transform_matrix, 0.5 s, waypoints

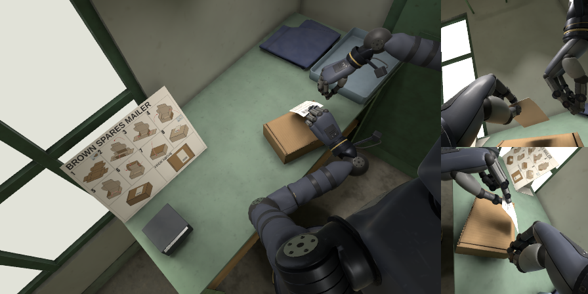R 520 -210 942, -2 2 -100, 36 93 1, 0, tips 14 42 123, 22 51 125, 4 50 125, -13 51 122, -28 53 110. L 477 -102 975, 92 -6 -39, -40 -25 -88, 0, tips 15 -42 124, 17 -52 125, 6 -45 63, -10 -43 56, -22 -42 51. Camera 69 321 1712, 51 -11 -86, -43 -89 -14
right matrix: -0.932 0.363 -0.020 0.520 0.362 0.932 0.023 -0.210 0.027 0.014 -1.000 0.942; gripper: 0.000; thumb: 0.014 0.042 0.123; index: 0.022 0.051 0.125; middle: 0.004 0.050 0.125; ring: -0.013 0.051 0.122; little: -0.028 0.053 0.110
left matrix: 0.041 -0.396 0.917 0.477 -0.966 -0.249 -0.065 -0.102 0.254 -0.884 -0.393 0.975; gripper: 0.000; thumb: 0.015 -0.042 0.124; index: 0.017 -0.052 0.125; middle: 0.006 -0.045 0.063; ring: -0.010 -0.043 0.056; little: -0.022 -0.042 0.051

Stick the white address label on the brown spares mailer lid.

right matrix: -0.932 0.363 -0.020 0.520 0.362 0.932 0.022 -0.209 0.027 0.014 -1.000 0.941; thumb: 0.015 0.044 0.122; index: 0.022 0.049 0.125; middle: 0.004 0.049 0.124; ring: -0.013 0.052 0.122; little: -0.028 0.052 0.110
left matrix: 0.033 -0.405 0.914 0.463 -0.989 -0.147 -0.029 -0.100 0.146 -0.902 -0.406 0.924; thumb: 0.018 -0.052 0.120; index: 0.019 -0.040 0.120; middle: 0.006 -0.044 0.064
